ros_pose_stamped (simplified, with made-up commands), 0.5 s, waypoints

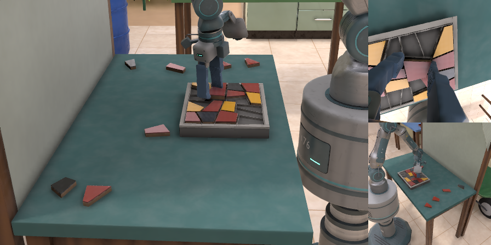R 359 -201 62, -15 -10 -98, -79 -58 19, 56. Base. Camera 870 1006 604, -29 -85 -45, -94 33 -2
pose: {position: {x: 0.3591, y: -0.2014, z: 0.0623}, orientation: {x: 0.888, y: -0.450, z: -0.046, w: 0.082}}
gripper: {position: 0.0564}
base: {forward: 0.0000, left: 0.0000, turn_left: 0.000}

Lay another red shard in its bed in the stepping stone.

pose: {position: {x: 0.3590, y: -0.2008, z: 0.0522}, orientation: {x: 0.888, y: -0.450, z: -0.046, w: 0.082}}
gripper: {position: 0.0518}
base: {forward: 0.0002, left: 0.0000, turn_left: 0.000}
